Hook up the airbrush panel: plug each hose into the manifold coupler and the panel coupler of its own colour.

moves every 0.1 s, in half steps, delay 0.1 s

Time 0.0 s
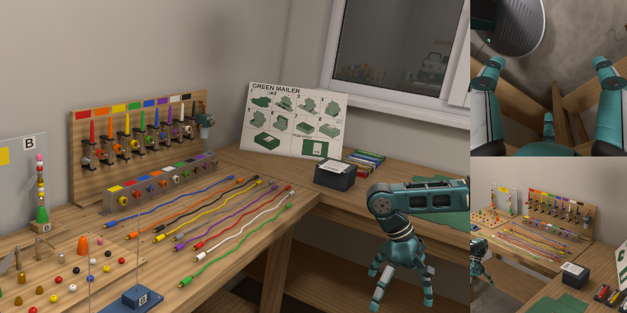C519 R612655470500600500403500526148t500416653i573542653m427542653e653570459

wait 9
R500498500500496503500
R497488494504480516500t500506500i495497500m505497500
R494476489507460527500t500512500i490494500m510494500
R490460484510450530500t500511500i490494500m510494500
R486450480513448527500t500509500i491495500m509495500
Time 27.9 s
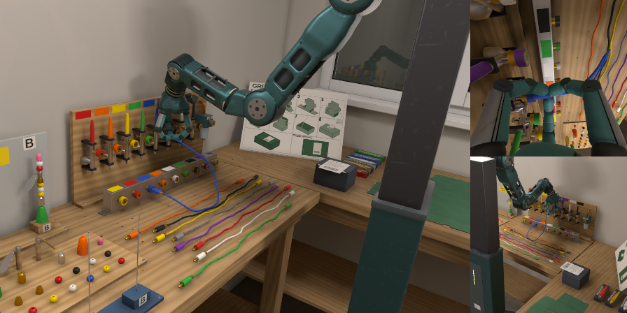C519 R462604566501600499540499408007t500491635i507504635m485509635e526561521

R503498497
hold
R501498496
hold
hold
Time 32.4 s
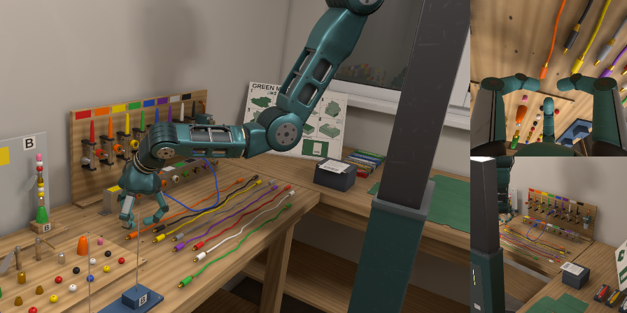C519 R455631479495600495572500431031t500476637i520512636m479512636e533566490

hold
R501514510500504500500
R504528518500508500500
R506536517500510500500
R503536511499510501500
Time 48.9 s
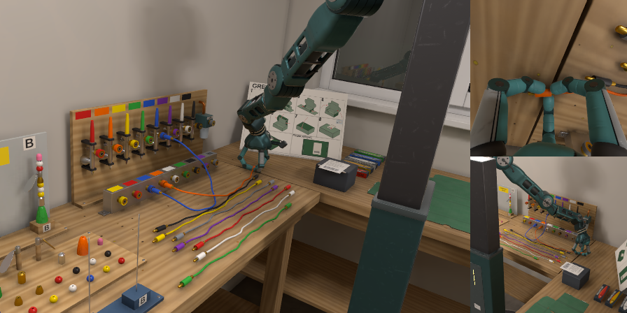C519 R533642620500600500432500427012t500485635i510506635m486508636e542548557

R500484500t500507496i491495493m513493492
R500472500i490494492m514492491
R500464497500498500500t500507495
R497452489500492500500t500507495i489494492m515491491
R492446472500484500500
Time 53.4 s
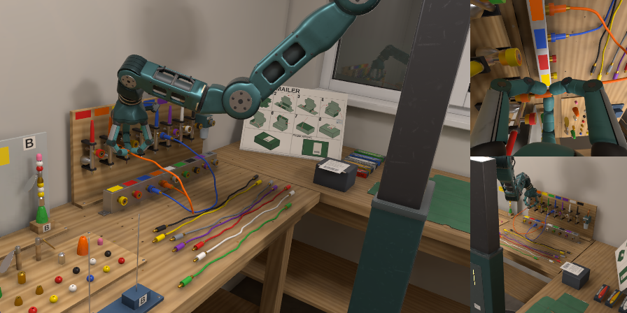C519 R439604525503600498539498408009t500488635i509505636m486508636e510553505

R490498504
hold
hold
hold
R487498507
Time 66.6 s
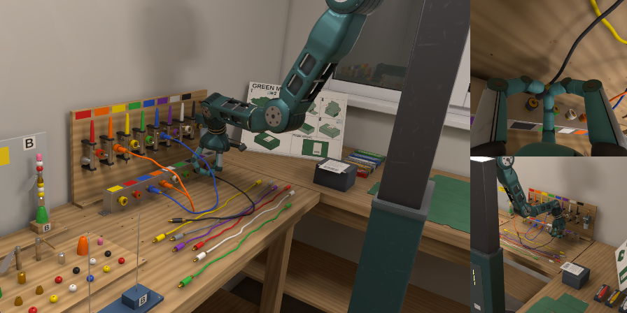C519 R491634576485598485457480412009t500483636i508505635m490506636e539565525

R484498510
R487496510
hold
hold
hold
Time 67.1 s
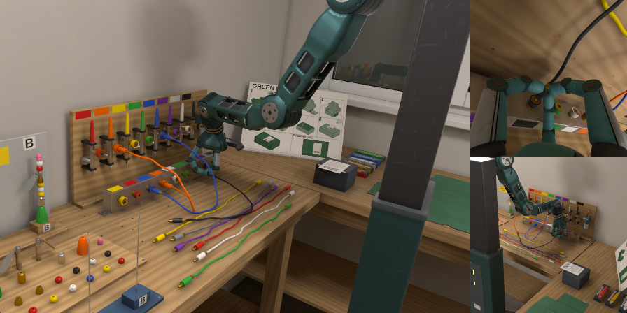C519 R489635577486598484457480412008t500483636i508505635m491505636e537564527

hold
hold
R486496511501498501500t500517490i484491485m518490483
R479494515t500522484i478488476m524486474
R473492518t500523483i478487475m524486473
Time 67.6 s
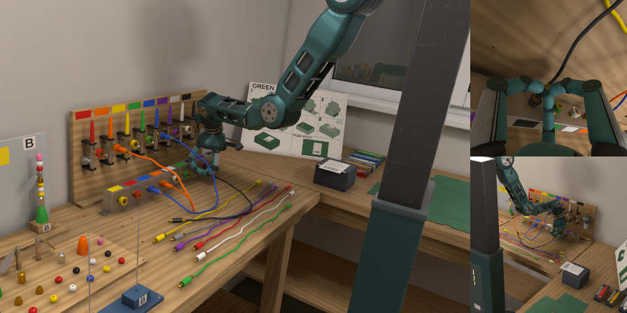C519 R488635578486598484457480412008t500483636i508505635m491505636e536563527

R469492522503498503500
R464490527
R460490528
hold
hold
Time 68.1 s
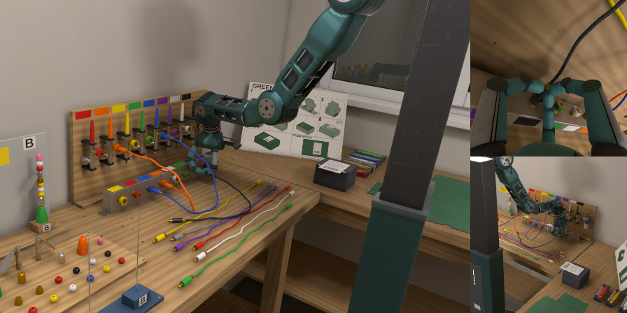C519 R487634578487598484458480411007t500483636i508505635m492505637e534562529

hold
R479494515503502503500
R489496508
R494498506501502501500
R500498503
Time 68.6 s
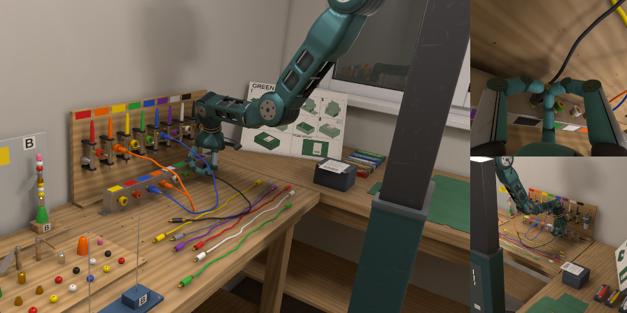C519 R487635578485598485458480412007t500483636i508505635m492505637e535563528

R503498500
R504498499
hold
hold
Rt500518488i483490482m519489480
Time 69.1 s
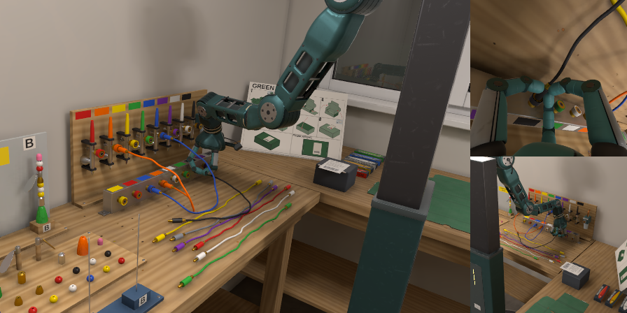C519 R487635578485598485457480412007t500483636i507504635m492505637e536564527

R503498500t500506497i493496495m507496494
Rt500499500i501500500m499500500
Rt500499500i501501500
R504496499t500498500i502501500m498501500
R506492497t500498499i502501499m498501499
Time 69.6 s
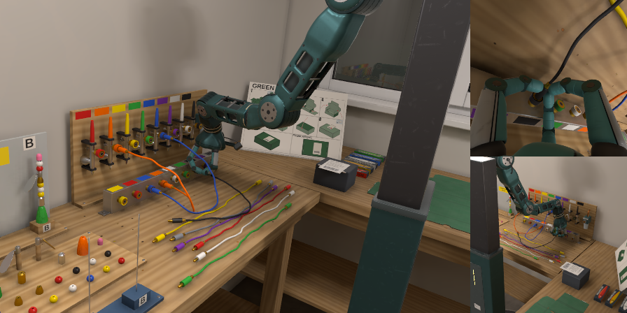C519 R487634578485598485457480412010t500481637i508505636m491505638e536563527

R510480496t500495499i507504499m494503499
R511466492500498500500t500493500i511506500m488507499
R513450482504482501500t500496500i510506501m490506499
R511436472508464500500t500500501m494503500
R505422456510456501500
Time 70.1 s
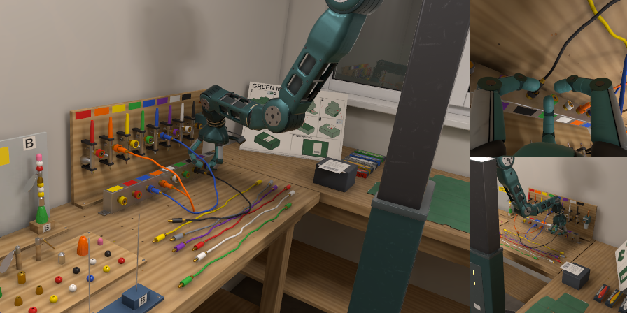C519 R490627576485598486462481409029t500474636i518510636m481511636e540566524

R495412443510454501500
R489414429508454500500t500501500
R485422414508454500500
R482444397508454500500
R482466385507454499500
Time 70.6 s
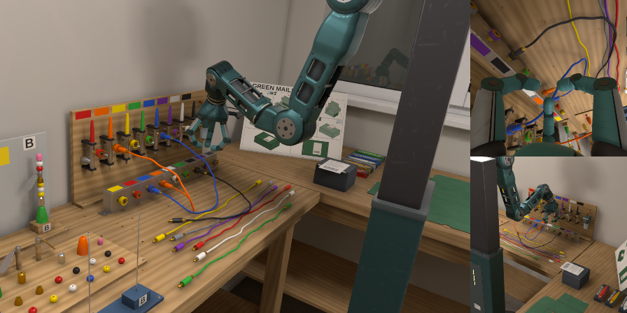C519 R489605560490599490502491400031t500476637i520512636m479512636e546570513

R481482378507454499500
R480488377506454500500
R480490377504454499500
R480490377504456499500
R480490377504454499500
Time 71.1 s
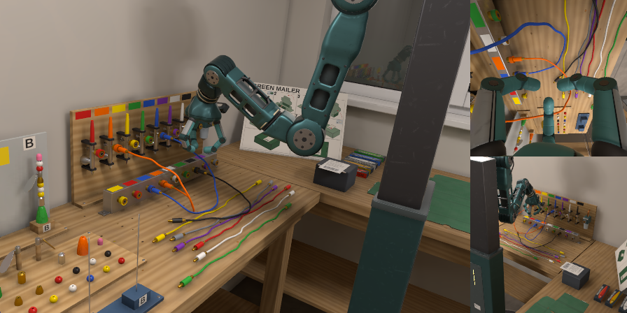C519 R484599528494600495544498410031t500476637i520512636m479512636e552572503

R480490380504454496500
R481492387504454496500
R482500399503454497500
R486518424503454497500
R490536450503458497500
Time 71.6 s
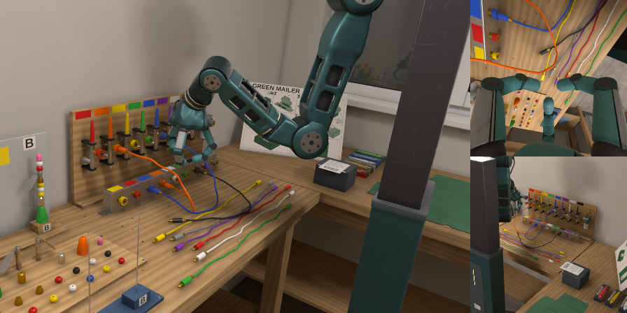C519 R480597498498600499577501436031t500476637i520512636m479512636e551572498

R496558476500474497500
R500576494499490499500
R500586500
R500588500
R500582500
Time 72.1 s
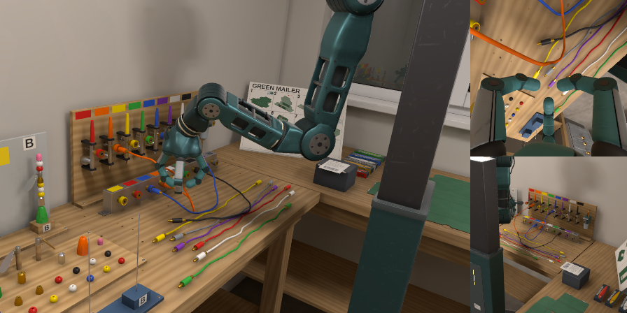C519 R479613491501600500588499453031t500476637i520512636m479512636e555572498

R501570501
R500554500
R500538500
R500522500
R500510500
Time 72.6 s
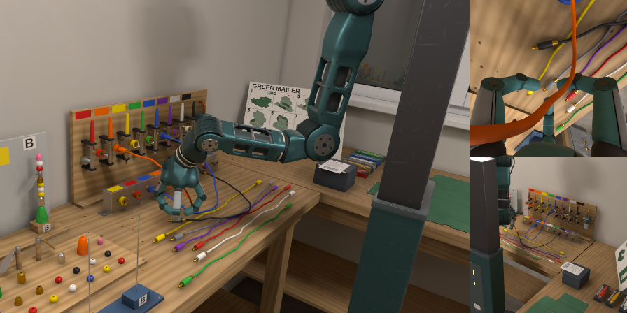C519 R479630491501600500588499453031t500476637i520512636m479512636e558572499

hold
hold
hold
R503482500500496500500
R504464499500492500500
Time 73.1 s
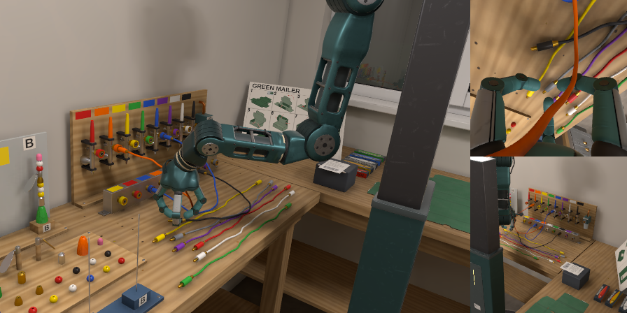C519 R479631491500600500588500453031t500476637i520512636m479512636e558572499

R507446499500490500500
R509436497500488500500
R510430496500488500500
R510430496500490500500
R509430497500490500500
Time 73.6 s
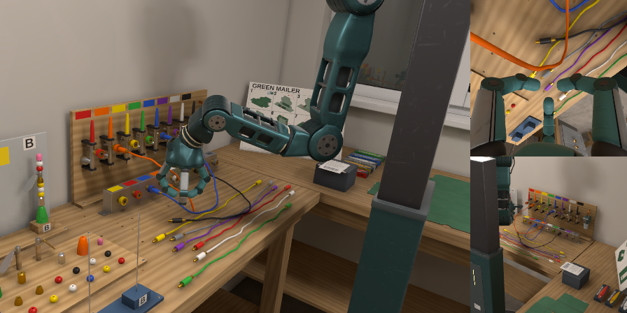C519 R481615491500600500593500462031t500476637i520512636m479512636e560573499

R509434497500490500500
R509452497500490497500
R509480497500490497500
R504524499
R501560499500498500500
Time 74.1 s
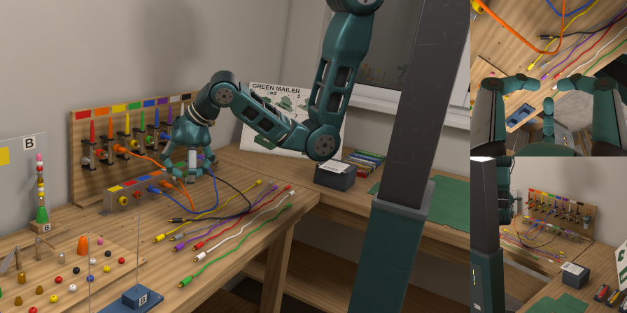C519 R483603490500600500595500470031t500476637i520512636m479512636e558573499

R500578500
R500580500
R500576500
R500570500
R500554500
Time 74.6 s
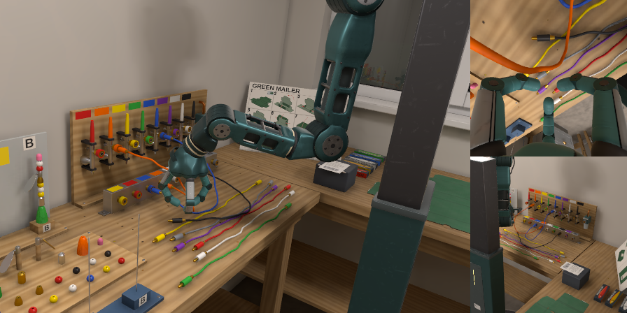C519 R483624490501600500596499471031t500476637i520512636m479512636e563573500

R500538500
R500522500
R501510501
hold
R500502500
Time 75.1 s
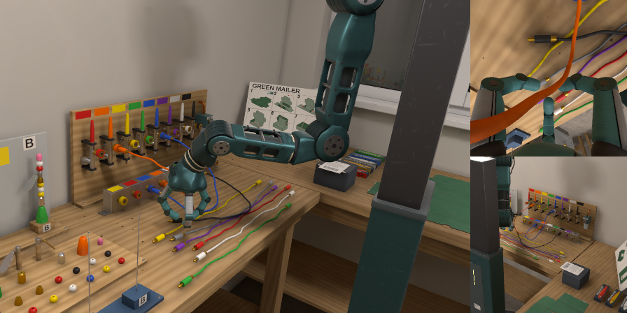C519 R483631490500600500596500471031t500476637i520512636m479512636e564573500

hold
hold
R496502516
R491506534
R488508551
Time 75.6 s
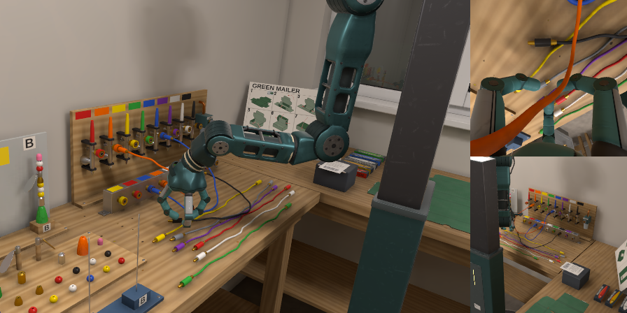C519 R482632492500600500596500471031t500476637i520512636m479512636e564573500

R487510558
R484512561
R484514558
R488520542
R494528525500502500500
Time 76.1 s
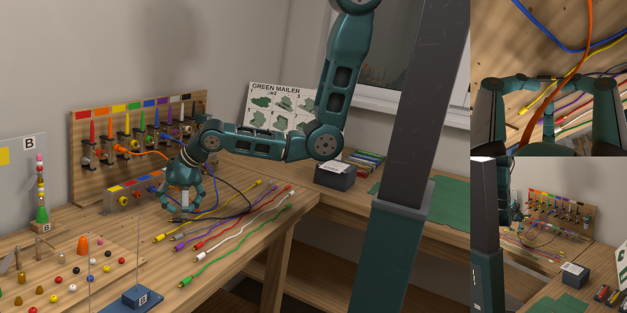C519 R479636507500600500596500471031t500476637i520512636m479512636e561573501

R499528513
R499522504
R500512500
R500506500i500500501
hold
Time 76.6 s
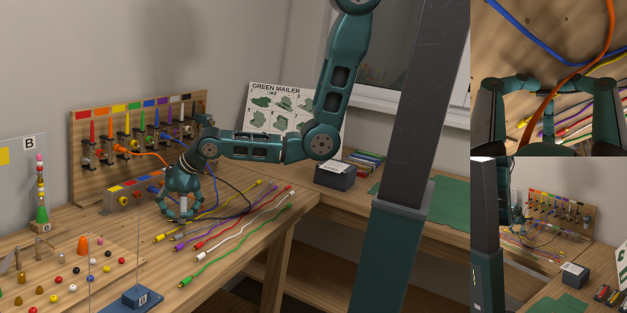C519 R478641509500600500595500470031t500476637i520512636m479512636e560573501

hold
hold
R500486500500502500500t500494500i506503500m496503500
R500472500t500490502i512507503m491505503
R499462499500502500500t500487507i519511511m486508510
R500458500t500484515i524514517m485509515
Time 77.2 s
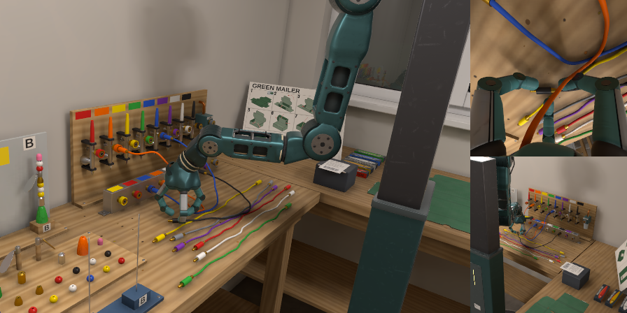C519 R478638509500600500595500469040t500471637i525514637m476514637e560573501

R500456500t500487513i522513514m489507512
R500456500i515509508
R500456500i506503503
R500456500i499499501
R500456500i490494498
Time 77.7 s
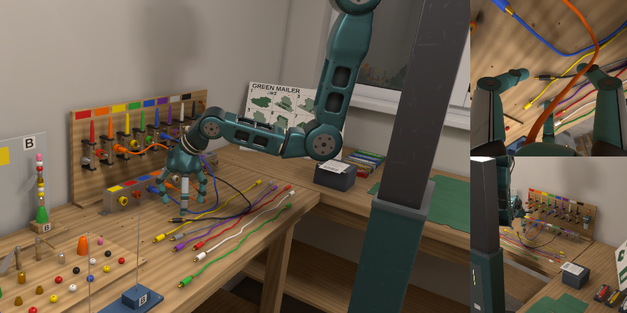C519 R478627509500600500595500469086t500454653i553531655m460523652e561573501

R500456500i488493497
R500454500
R499454501
R497456500i498499499
R500456500
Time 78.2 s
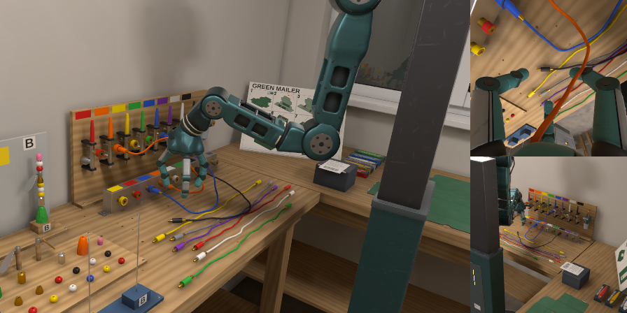C519 R478614509500600500595500469077t500454653i541524653m460523652e559573501

R500456500
R500456500
R500462500500498500500
R500472500500496500500
R500484500
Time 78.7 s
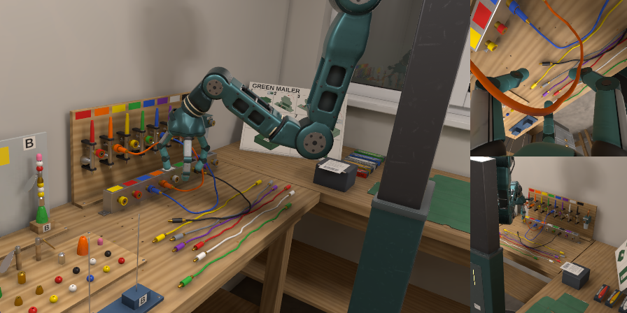C519 R478603509500600500595500469076t500454653i540523652m460523652e555572501

hold
hold
hold
hold
hold
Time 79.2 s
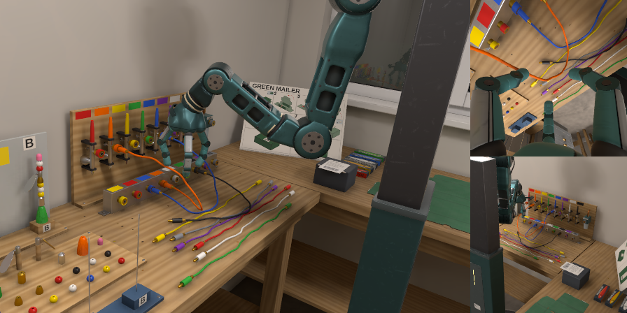C519 R478601509500600500596500470076t500454653i540523652m460523652e554572501

hold
hold
hold
hold
hold
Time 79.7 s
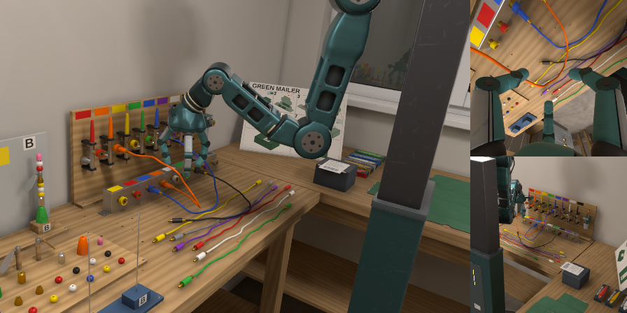C519 R478601509500600500596500470076t500454653i540523652m460523652e554572501

R506498489t500505495i496498497m504497496
R511494475t500509490i491495489m509495488
R519492462t500512486i489493485m511494485
R524494451t500512489i490494488m510494489
R529502449t500509494i491495494m510494495
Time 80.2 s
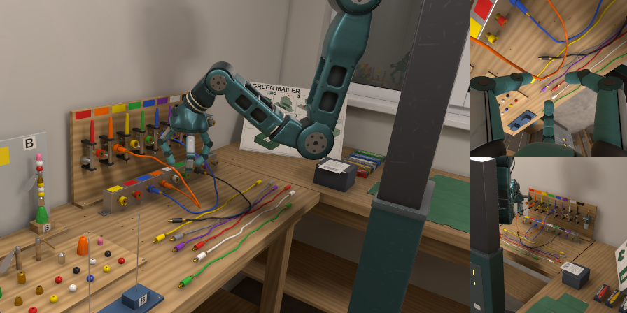C519 R481600504500600500596500470056t500464643i531518643m469518642e556572500

R527516453i492496498
R521536468i496498499m503498499
R513552482499498499500t500502499i497498500m502499499
R509558492t500496502i499499500m502499499
R504560496t500503497i492495496m508495496
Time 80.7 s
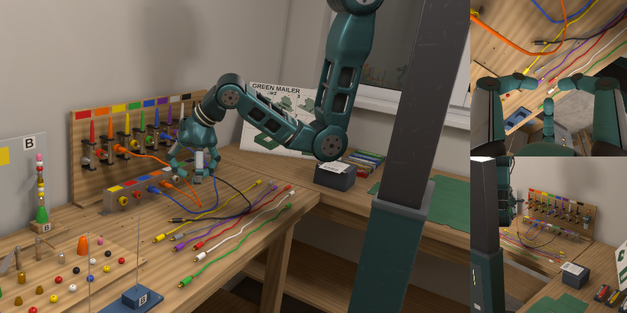C519 R487606494500600500596500471035t500473637i522513636m478513637e564573500

R503562497t500503499i499500500m501499500
R501560499t500506497i496498498m503498498
R501560499t500502501i503502502m497502502
R500558500
R500548500
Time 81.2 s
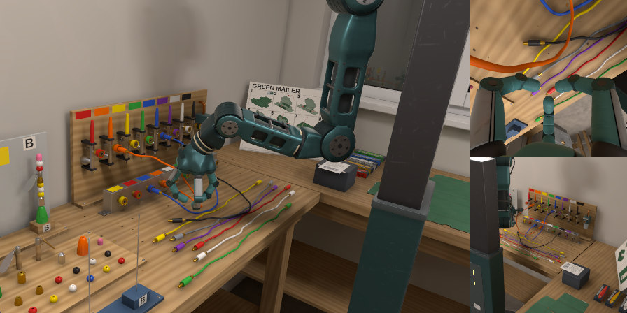C519 R487623493501600500596499471026t500477635i518510635m482510635e568573501

R500536500
R500522500
R500510500
hold
hold
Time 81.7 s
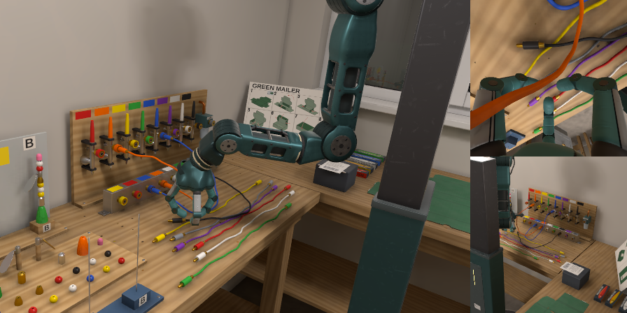C519 R487632493500600500596500471030t500476636i520512636m480512636e569573501

R500500500
hold
R500502500
R500512500
R500522500
R500528500
R500526503
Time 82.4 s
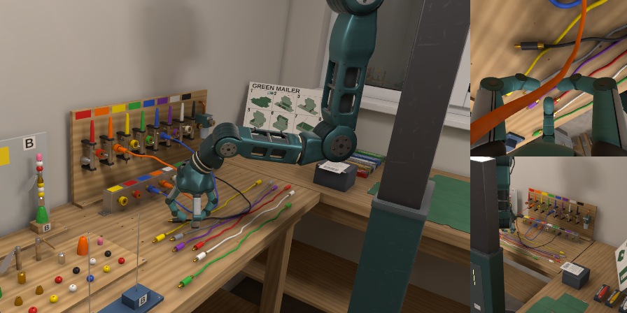C519 R487634493500600500596500471030t500476636i520512636m480512636e569573501

R494518511
R489510520
R484504527
R483500528
R483500531
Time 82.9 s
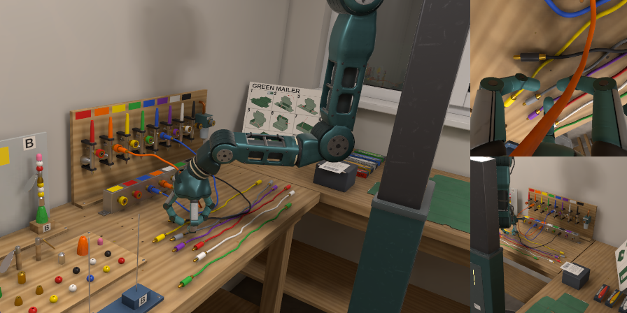C519 R486638496500600500596500471030t500476636i520512636m480512636e567573501

R483500531
R481500532
R481500532
R483500531
R483500528
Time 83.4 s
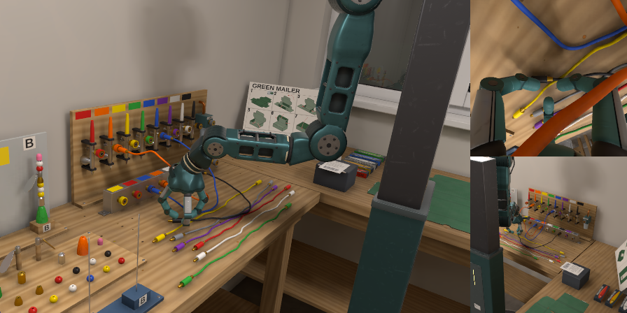C519 R481639505500600500596500471030t500476636i520512636m480512636e563573501

R490502518
R496506507
R500512500
R501514499
R500510500
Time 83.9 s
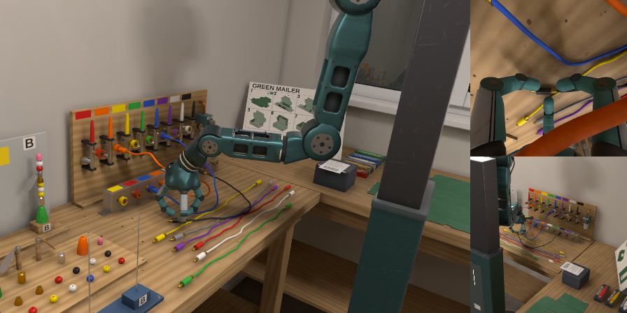C519 R478640509500600500596500471030t500476636i520512636m480512636e560573501

R499506499
hold
R500500500
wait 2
Rt500504500i498499500m502499500
R501500499t500506500i496498500m504498500
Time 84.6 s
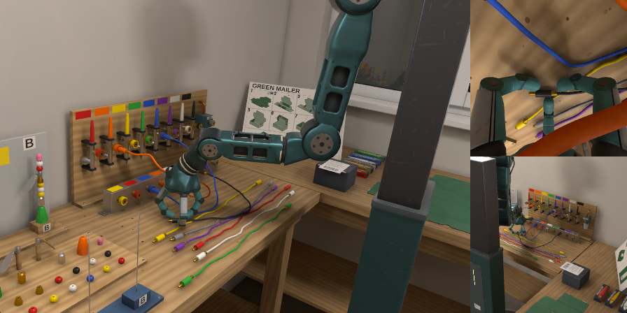C519 R478642509500600500596500471030t500476636i520512636m480512636e560573501

Ri496498500m504498500
Rt500504500i496497500m504497500
Rt500503500i496497500m504497500
Rt500503500i496497500m504497500
Rt500504500i496497500m501500500
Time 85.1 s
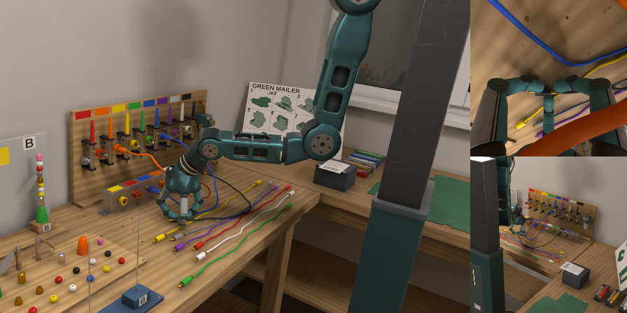C519 R479642509500600500596500471018t500483637i515509637m485509637e560573501

Rt500500499i496497500
R500504500t500499499i496497500
R500508500i495497500
R499508499t500503499i497499498m504498498
Rt500507497i494496494m509495495
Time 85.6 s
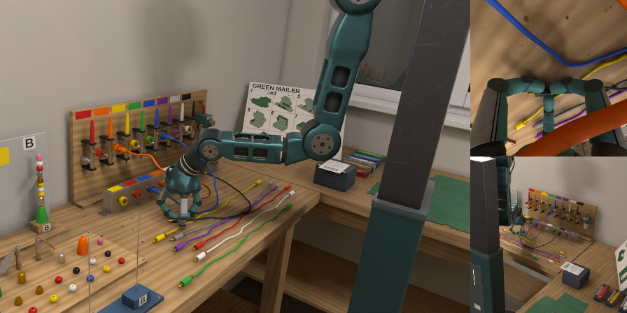C519 R479642509500600500596500471014t500483636i510505637m485509637e560573501

R500498500t500510494i490494490m513492491
R499488501t500509494i489494490m514492490
R499474501t500508495i489494491m514492491
R500462500
R504448499500510500500
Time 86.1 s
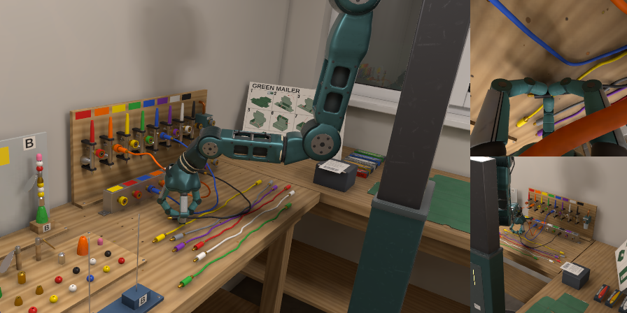C519 R478640509500600500596500471009t500489635i508504635m485509636e560573501

R509434494500522500500
R517418492500524500500
R531414486499524499500
R561450471500522497500
R589492462500522497500
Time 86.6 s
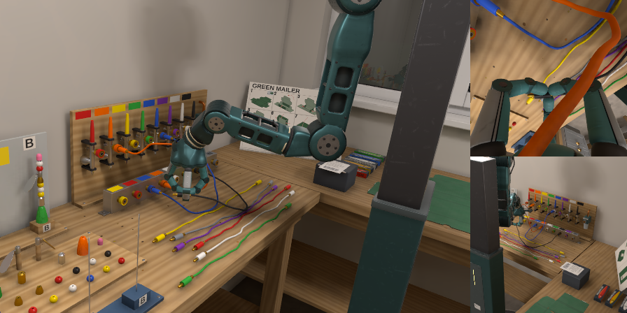C519 R482621507499600500590500456008t500489635i507504635m485509636e564573500

R601524482500522497500
R592534519500522500500t500507495i489494491m515491491
R555508567500522500500
R519472605499524499500
R498458623500524497500
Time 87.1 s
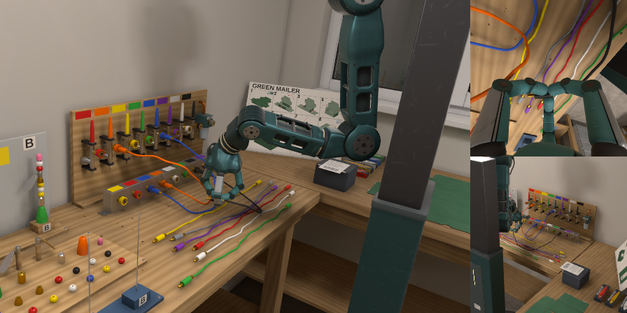C519 R504623506500600500580500440008t500489635i507504635m485509636e583571501

R494460624501522499500
R494464627501520499500
R494466630501522499500
R496468630501522499500
R495470631501522499500
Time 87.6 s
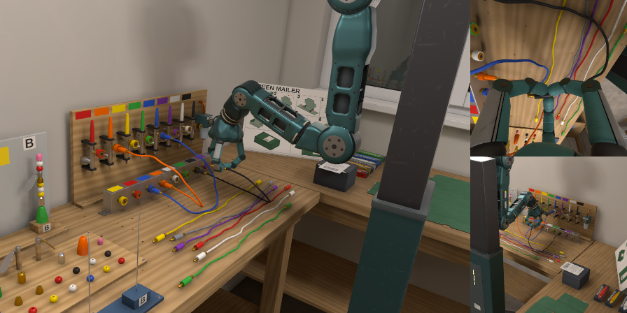C519 R503613539501600499565499424007t500490635i507504635m485509636e569573498

R494472630501522499500
R495472629501522499500
R495472626503522500500
R492472623503520500500
R484480609501514499500
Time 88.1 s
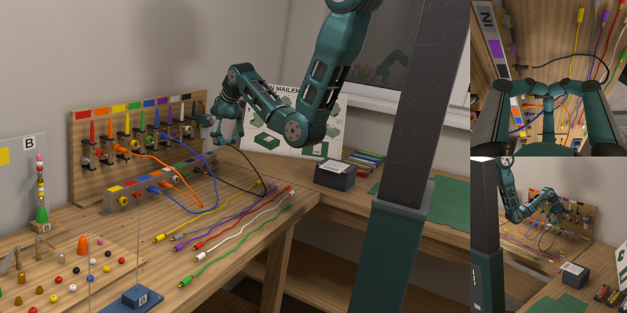C519 R502605577501600498546498411007t500490635i507504635m485509636e551570516

R475488592501508499500
R468498568
R466504545
R470506527
R477504514
